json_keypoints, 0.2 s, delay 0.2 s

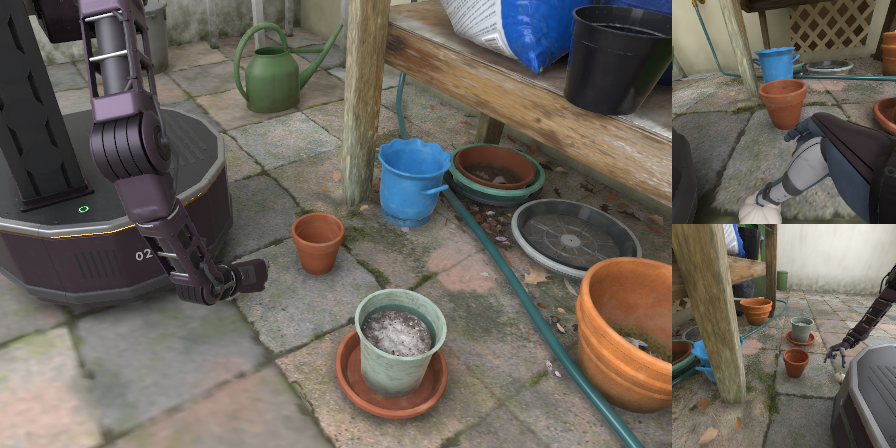R 172 -322 78, 19 69 -70, 96 -27 0, 49, tips 13 -3 105, 13 80 106, 5 37 62, -8 34 55, -18 33 50. Camera -112 -1025 789, 46 64 -62, 83 -56 4
{"arm": {"points": [149.2, -405.5, 161.6, 139.2, -313.1, 78.3, 205.2, -331.7, 78.0], "thumb": [12.6, -2.8, 105.0], "index": [12.8, 79.9, 106.0], "middle": [5.2, 36.6, 62.1], "ring": [-8.4, 33.8, 55.3], "little": [-18.2, 32.7, 49.7]}}

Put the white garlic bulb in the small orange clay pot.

{"arm": {"points": [90.3, -399.6, 146.5, 94.2, -310.1, 59.1, 158.2, -341.3, 59.0], "thumb": [12.6, -3.9, 104.1], "index": [12.8, 82.1, 105.2], "middle": [5.2, 37.1, 62.5], "ring": [-8.5, 34.2, 55.9], "little": [-18.2, 32.3, 50.1]}}
